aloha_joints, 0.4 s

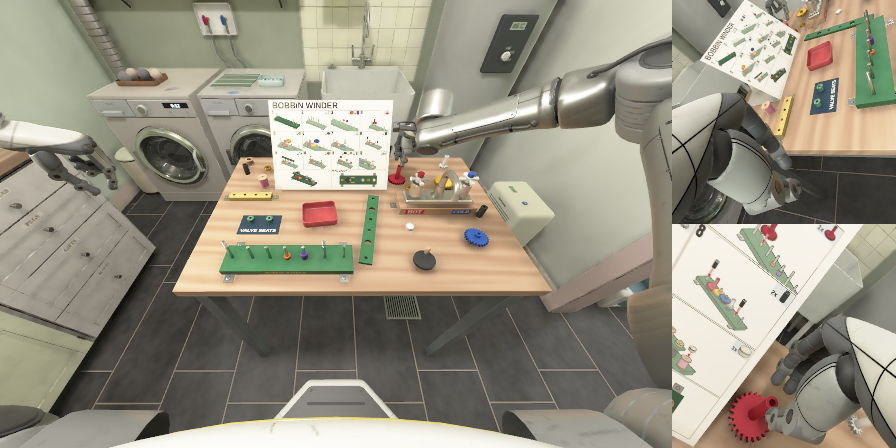R joints 100 52 -117 89 67 -37 77, 805 -221 87, 0 0 -100, 100 0 0, 23, tips 15 31 134, 26 71 135, 7 70 135, -11 43 71. L joints 20 101 -9 102 128 -68 -42, 518 509 201, 0 -1 -100, -58 82 -1, 5, tips 16 -36 134, 17 -66 135, 7 -47 80, -11 -44 71. Torso joints 634. Base. Head 0 48. Camera 134 2 510, 67 0 -75, 0 -100 0
[0.347, 1.766, -0.161, 1.784, 2.227, -1.191, -0.732, 0.04, 0.016, -0.036, 0.134, 0.017, -0.066, 0.135, 0.007, -0.047, 0.080, -0.011, -0.044, 0.071, 1.747, 0.901, -2.035, 1.550, 1.178, -0.648, 1.339, 0.22, 0.015, 0.031, 0.134, 0.026, 0.071, 0.135, 0.007, 0.070, 0.135, -0.011, 0.043, 0.071, 0.634, 0.000, 0.000, 0.000, -0.001, 0.838]

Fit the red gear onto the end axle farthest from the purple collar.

[0.348, 1.765, -0.161, 1.783, 2.226, -1.192, -0.732, 0.05, 0.016, -0.036, 0.134, 0.017, -0.066, 0.135, 0.007, -0.047, 0.080, -0.011, -0.044, 0.071, 1.719, 0.891, -2.029, 1.535, 1.151, -0.641, 1.353, 0.22, 0.015, 0.031, 0.134, 0.026, 0.071, 0.135, 0.007, 0.070, 0.135, -0.011, 0.044, 0.071, 0.634, 0.000, 0.000, 0.001, -0.002, 0.838]
